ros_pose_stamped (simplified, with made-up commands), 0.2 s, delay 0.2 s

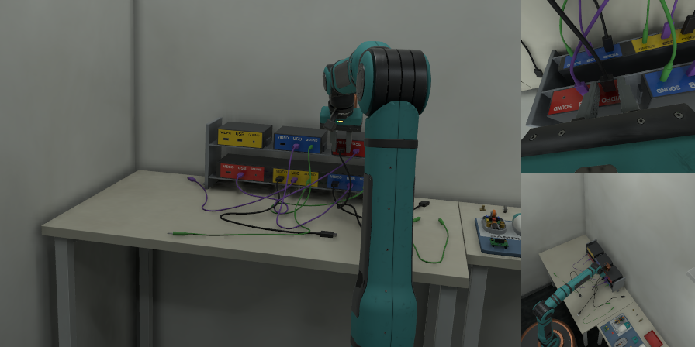R 782 163 171, 45 -1 -89, 1 100 -1, 29. Camera -1082 0 565, 95 20 -25, 21 -98 4
pose: {position: {x: 0.7818, y: 0.1631, z: 0.1707}, orientation: {x: 0.004, y: 0.972, z: -0.006, w: 0.233}}
gripper: {position: 0.0287}

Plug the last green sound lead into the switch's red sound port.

pose: {position: {x: 0.7434, y: 0.1616, z: 0.1937}, orientation: {x: 0.005, y: 0.971, z: -0.002, w: 0.241}}
